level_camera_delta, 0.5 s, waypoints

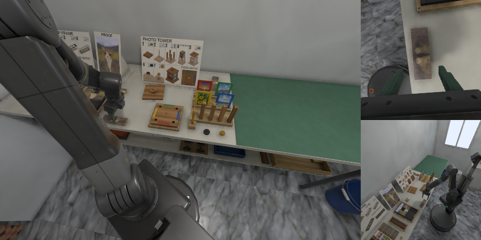R -348 553 458, -31 95 7, 20 0 98, 71. Camera 646, 0 80 59, 100 0 0

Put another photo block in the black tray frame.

R457568511500500500500
